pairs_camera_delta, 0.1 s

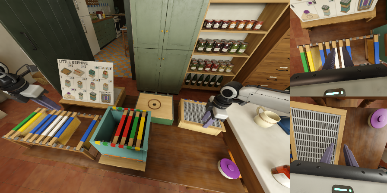R 360 158 585, 0 71 70, -26 68 -69, 38. L -482 59 515, 3 56 83, 99 10 -11, 25. Base. Camera 653, 0 -72 -69

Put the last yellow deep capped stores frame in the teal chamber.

R: position x=+0 y=+0 z=+0 | L: position x=-49 y=+13 z=+8 rotation rx=+0.2 ry=-0.3 rz=+0.2 | base forward=+0 left=+0 turn_left=+0.0
